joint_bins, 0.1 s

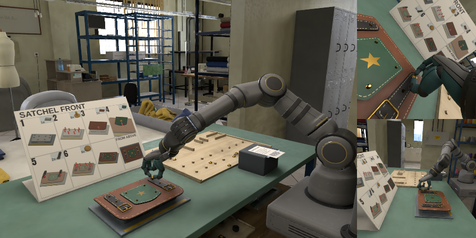R joints -8 49 56 88 92 -55 -95, 488 366 46, 7 1 -100, 98 17 7, 4, tips 15 27 90, 16 49 92, 6 37 54. Torso joints 505. Base. Camera -171 876 450, 70 -67 -24, -69 -72 -1

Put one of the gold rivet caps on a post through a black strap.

128 128 128 129 128 128 129 1 128 128 128 128 128 128 128 128 128 128 128 128 128
